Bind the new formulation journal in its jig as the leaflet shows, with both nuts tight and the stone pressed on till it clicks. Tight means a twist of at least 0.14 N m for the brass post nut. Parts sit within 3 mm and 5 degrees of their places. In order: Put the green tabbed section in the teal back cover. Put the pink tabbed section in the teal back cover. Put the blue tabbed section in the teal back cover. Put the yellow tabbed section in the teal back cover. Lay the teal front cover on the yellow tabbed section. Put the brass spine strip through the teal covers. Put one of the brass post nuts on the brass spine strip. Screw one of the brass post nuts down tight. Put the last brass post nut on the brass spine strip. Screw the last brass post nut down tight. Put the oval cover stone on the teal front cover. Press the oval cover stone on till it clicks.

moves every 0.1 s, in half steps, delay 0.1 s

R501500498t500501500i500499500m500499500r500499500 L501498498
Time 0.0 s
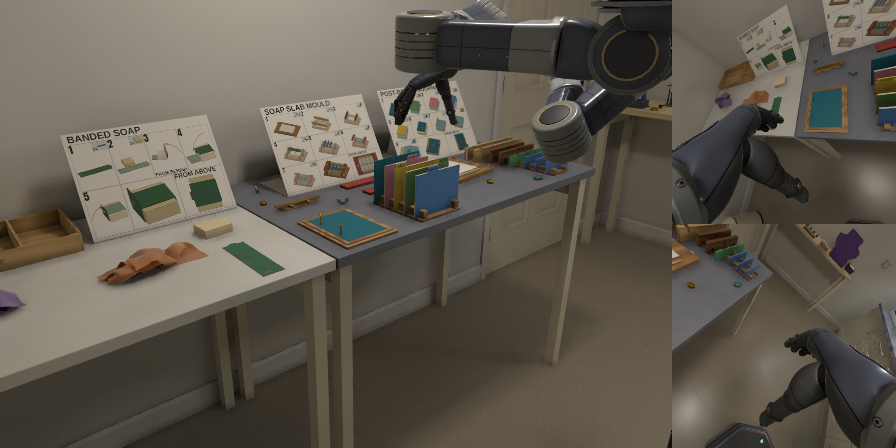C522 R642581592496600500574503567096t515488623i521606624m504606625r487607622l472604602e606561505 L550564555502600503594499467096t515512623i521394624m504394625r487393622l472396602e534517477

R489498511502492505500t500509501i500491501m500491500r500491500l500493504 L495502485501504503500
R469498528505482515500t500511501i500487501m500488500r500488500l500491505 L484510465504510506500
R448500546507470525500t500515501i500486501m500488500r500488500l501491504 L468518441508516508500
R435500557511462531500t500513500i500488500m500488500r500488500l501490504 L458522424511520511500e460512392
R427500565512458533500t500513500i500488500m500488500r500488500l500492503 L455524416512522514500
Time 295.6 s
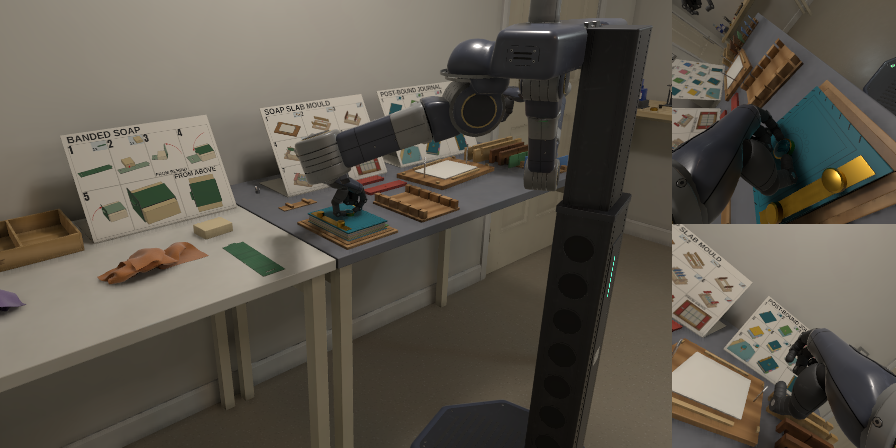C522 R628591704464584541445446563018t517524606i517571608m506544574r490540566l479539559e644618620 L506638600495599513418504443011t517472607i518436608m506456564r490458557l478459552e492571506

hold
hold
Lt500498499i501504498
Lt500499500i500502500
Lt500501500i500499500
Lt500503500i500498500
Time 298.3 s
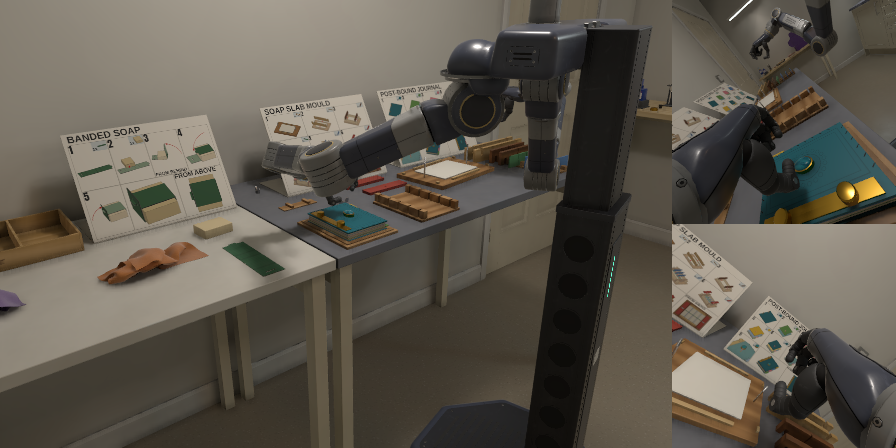C522 R628591704464584541445446563018t517524606i517571608m506544574r490540566l479539559e644618620 L505624599539590518428542444020t519477608i517427609m506457575r490460566l479461560e495578510

Lt538441475i506441487m498403530r491422547l487460544
Lt509440466i508460482m500401497r493402517l478424526
Lt491457472i508485490m502438476r496424488l483425498
Lt490480484i505495495m501486491l494457487
Lt496499500i499509509m500506505r500491493l500491494
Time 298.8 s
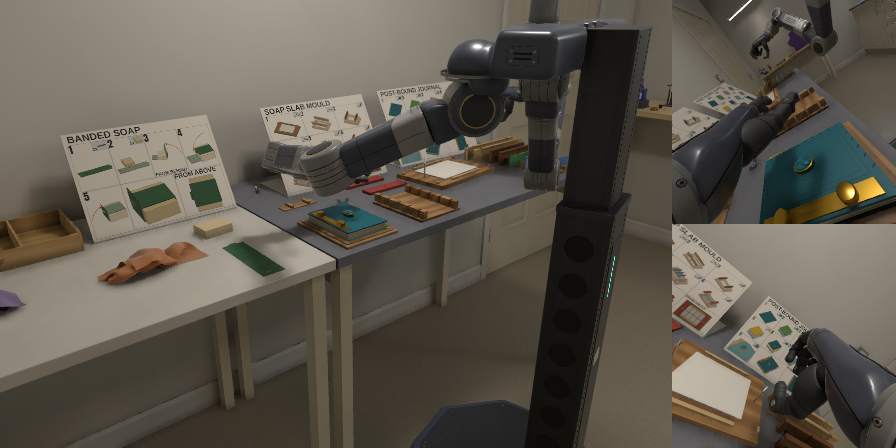C522 R628591704464584541445446563018t517524606i517571608m506544574r490540566l479539559e644618620 L505624599539590518428542444032t567403576i524359600m504353608r482369609l459395599e495578510

Lt497515512i492537525m499547521r501517511l501507505
Lt488529516i491572528m500588500r504570513l507540513
Lt474540510i495578517m502590468r507596480l516571491
Lt467543497i499559502m503559452r507576454l516566468
Lt475531494i501526497m502519466r504533452l519535459
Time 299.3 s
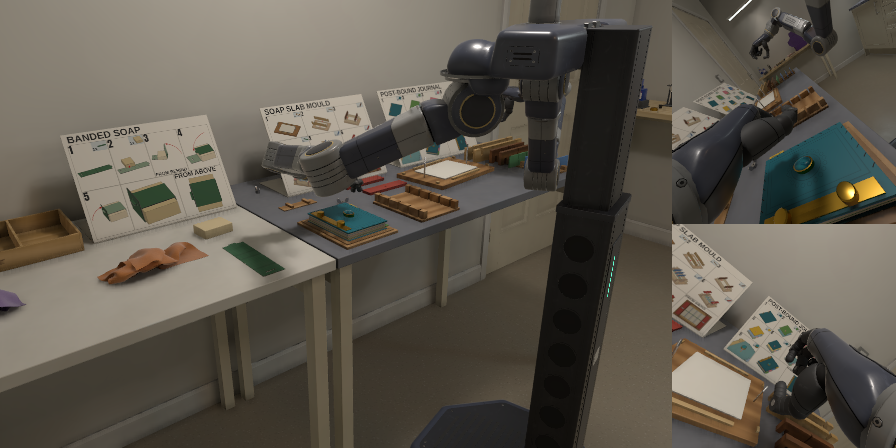C522 R628591704464584541445446563018t517524606i517571608m506544574r490540566l479539559e644618620 L505624599539590518428542444000t548423588i516422629m504437612r486427615l459426604e495578510

Lt485518494i500507498l508507476
Li500504499m500501494r500500492l501501491
L501502498t497502498i500504499l501500495
L501512498l500500496
L503524499t499501499e503504508
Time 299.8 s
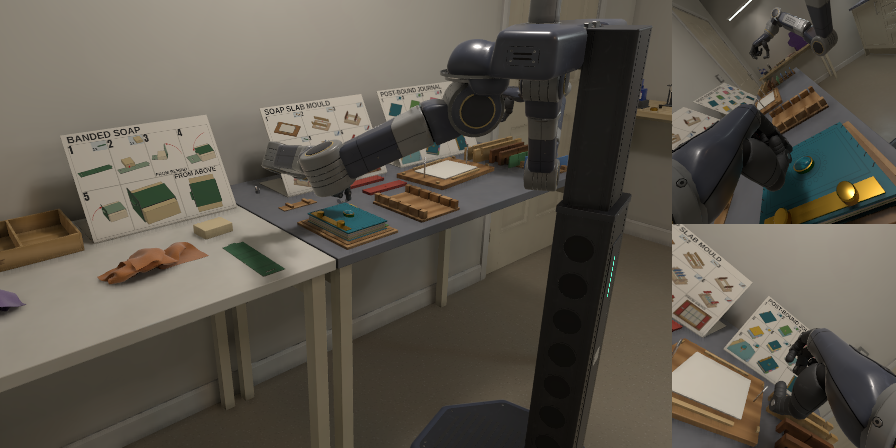C522 R628591704464584541445446563018t517524606i517571608m506544574r490540566l479539559e644618620 L505625599539590518428542444000t523455581i517451625m506456576r490460567l478461562e495578510

L503530499497500501500t499500499i500501500
L501530498t499500499
L502522496
L502514496
L501512498
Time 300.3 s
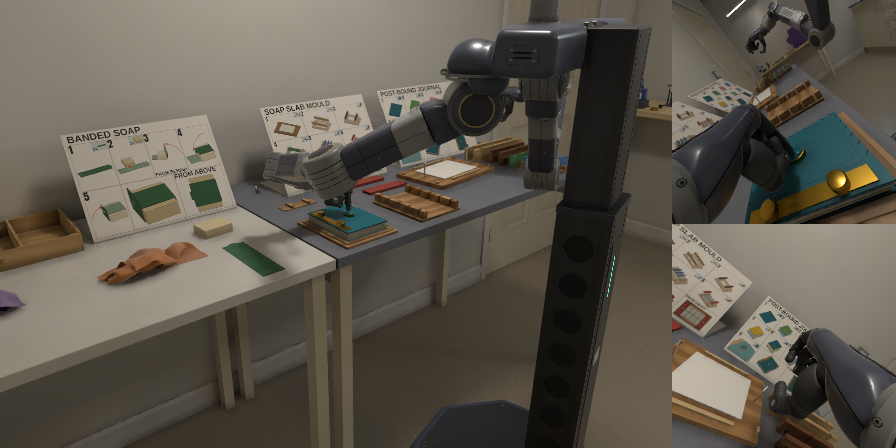C522 R628591704464584541445446563018t517524606i517571608m506544574r490540566l479539559e644618620 L505632600539590517428542444000t521456580i517452624m506457575r490460566l478462560e496580512

L501516498
L501522498
L501526498
Li500501500
hold
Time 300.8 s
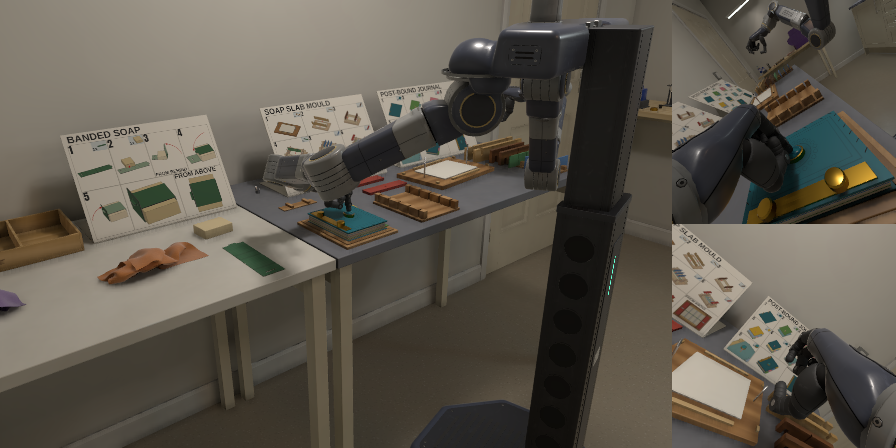C522 R628591704464584541445445563018t517524606i517571608m506544574r490540566l479539559e644618619 L505632599540590518429543444000t521456580i517452625m506457575r490460566l478462560e496581512

hold
L503516499
L501510498
L501502498
L501494498
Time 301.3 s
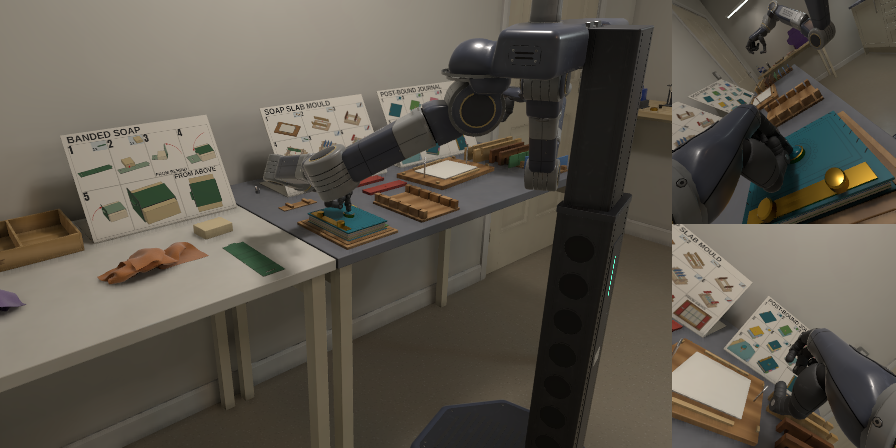C522 R628591704464584541445446563018t517524606i517571608m506544574r490540566l479539559e644618620 L505632600539590518429542444000t521456580i517452624m506457575r490460566l478462560e496581512

L504486500500498511500e490482487
L506478501499498522500
L509476500497498538500
L511480500494498550500
L511486500494498548500
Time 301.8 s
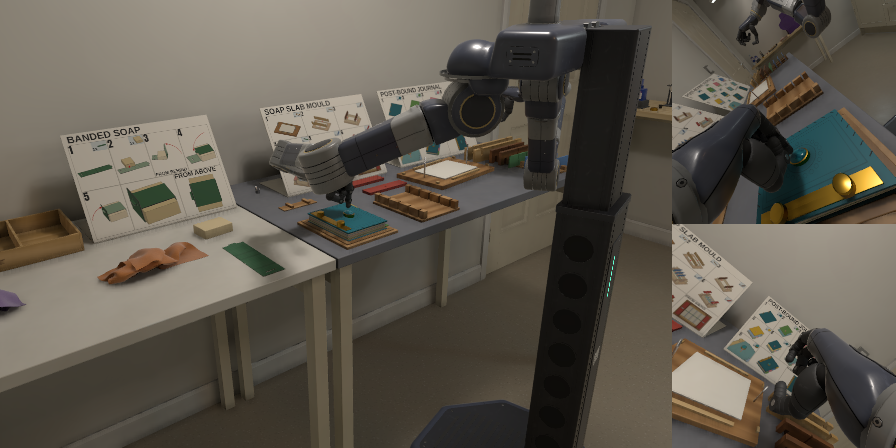C522 R628591704464584541445446563018t517524606i517571608m506544574r490540566l479539559e644618620 L506629600523596516423528443000t521456580i517453624m506457575r490460566l478462560e493575508

L509490500496498540500e486446496
L505494498497500521500i500499500e492464499
L503496499499500506500
hold
hold
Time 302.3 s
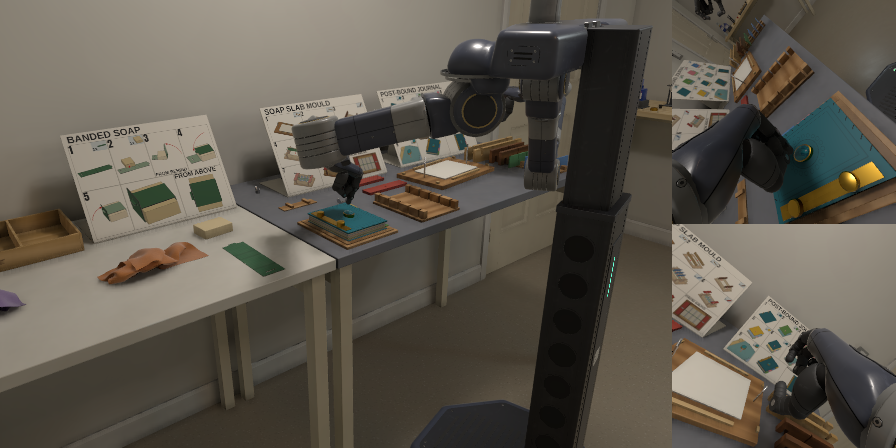C522 R628591704464584541445446563018t517524606i517571608m506544574r490540566l479539559e644618620 L506627600495599512419503441000t521456580i518454624m506457575r490460566l478462560e491564506

hold
Lt499500508i498490503
Lt498508529i497471505
Lt496532543i497457504
Lt495549535i499451498l501499500
Lt496548516i500463495
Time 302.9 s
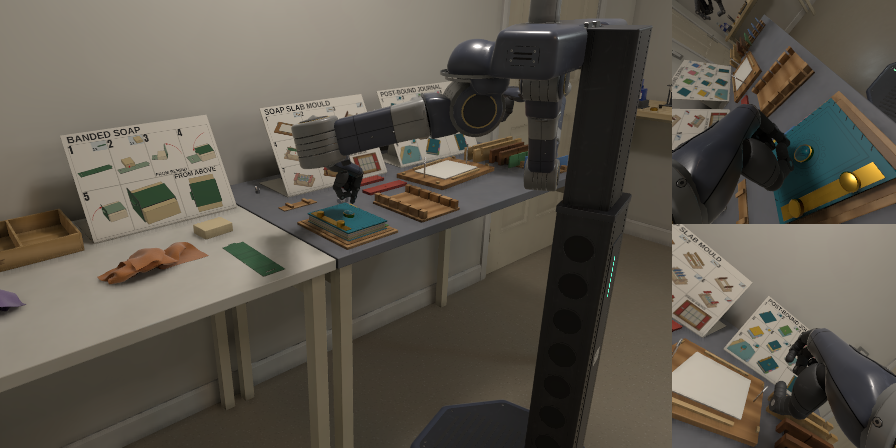C522 R628591704464584541445446563018t517524606i517571608m506544574r490540566l479539559e644618620 L506627600495599513419503441004t519463608i515431629m506457575r490460566l478462560e491564506

Lt498529501
Lt499513498
hold
hold
L501502498t500492501i500504501
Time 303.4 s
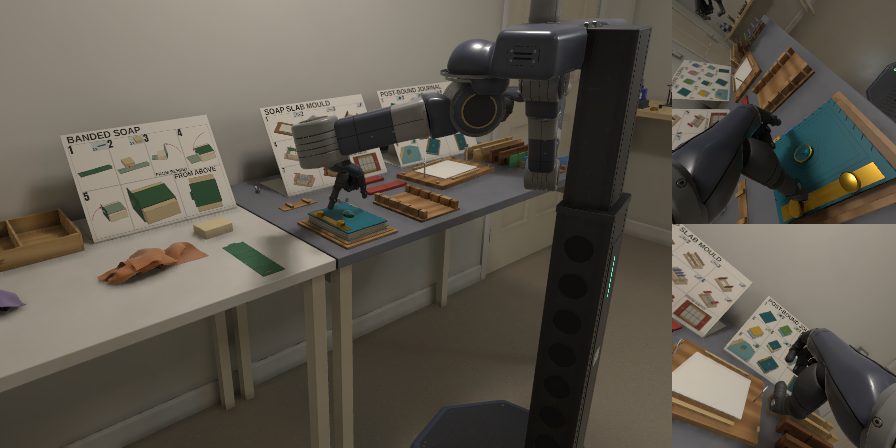C522 R628591704464584541445446563018t517524606i517571608m506544574r490540566l479539559e644618620 L506627600495599513419503441071t515512623i515395624m506457575r490460566l479461560e491564506

L499504497t500485501i500512501
L501504498t500485499i500512501
L502504496t500488494i500509499
L502506496t500489487i500510489
L501508498t501489485i501512484
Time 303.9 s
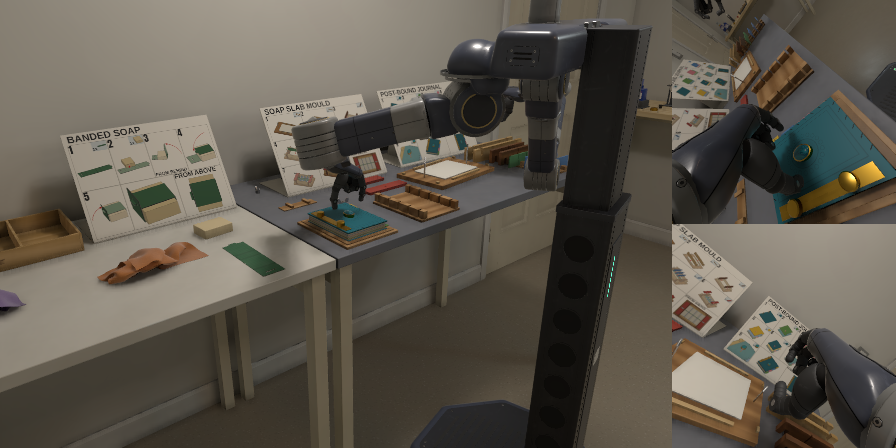C522 R628591704464584541445446563018t517524606i517571608m506544574r490540566l479539559e644618620 L506628600495599513419503441048t515495623i515408625m506457575r490460566l479461560e491564506

L501508498t501490488i501511484
L501508498i501509491
L501508498i500503497
L501508498t500497499i500504499
L501510498t500497499i500501499m500500499r500500499
